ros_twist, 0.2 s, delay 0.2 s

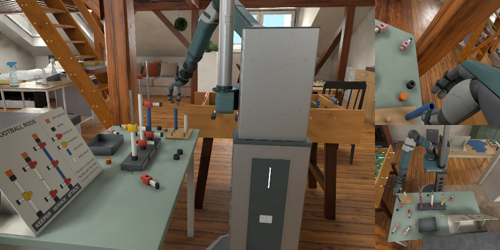R 421 448 185, 0 0 -100, 65 76 0, 34, tips 15 22 125, 21 71 126, 4 71 125. Base. Camera -1102 175 504, 95 13 -28, 13 -99 0

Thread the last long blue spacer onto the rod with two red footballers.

twist: {linear: {x: 0.073, y: 0.001, z: -0.064}, angular: {x: 0.00, y: 0.00, z: -0.08}}
gripper: {position: 0.034}
thumb: {thumb_x: 0.000, thumb_y: 0.000, thumb_z: 0.000}
index: {index_x: 0.000, index_y: 0.000, index_z: 0.000}
middle: {middle_x: 0.000, middle_y: 0.000, middle_z: 0.000}
cmd_vel: {linear: {x: 0.000, y: 0.000}, angular: {z: 0.00}}
